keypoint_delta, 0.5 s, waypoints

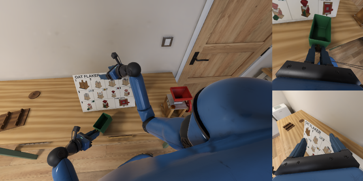R -187 435 497, -78 45 43, 48 0 88, 78. L -257 687 206, 39 66 64, 90 -12 -42, 20. Base. Camera 760, 0 78 63, 100 0 0

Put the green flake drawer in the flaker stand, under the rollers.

R500500500 L500500500490501505510499496 B496494500
